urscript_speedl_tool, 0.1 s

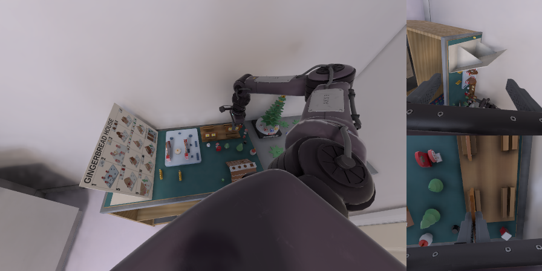R 182 612 540, -1 100 0, -13 0 99, 4. L -475 349 -180, 4 50 87, -9 -86 50, 110. Base. Head -38 52. Camera 714, 0 79 61, 100 0 0

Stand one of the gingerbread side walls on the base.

speedl(in_tool([0.100, -0.094, -0.129, 0.00, 0.00, 0.00]), a=5) # right
rq_move(255) # right
speedl(in_tool([0.000, 0.000, 0.000, 0.00, 0.00, 0.00]), a=5) # left
rq_move(0) # left
set_base([0.000, 0.000, 0.00])
set_head([0.00, 0.00])
